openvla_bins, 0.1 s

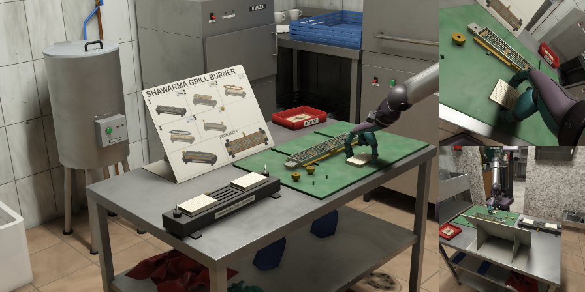R 441 33 1872, 4 93 36, -67 -24 71, 72, tips 15 3 124, 24 90 125, 6 90 126, -10 40 66, -21 39 59. Base. Camera 751, -5 -93 -36

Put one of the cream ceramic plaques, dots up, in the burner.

128 128 128 128 128 128 135 128 133 128 128 123 128 128 123 128 128 128 128 128 128 128 128 128 128
